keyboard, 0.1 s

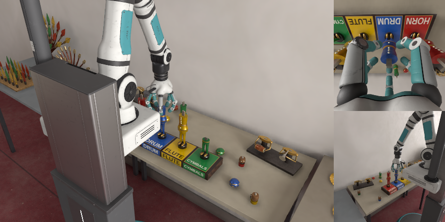R -27 704 1142, 0 100 0, 3 0 100, 62, tips 0 -39 147, 37 -12 146, 23 31 147, -23 31 147, -37 -12 147. Base. Camera 905, 0 53 85, 100 0 0

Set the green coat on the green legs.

> r9 x1
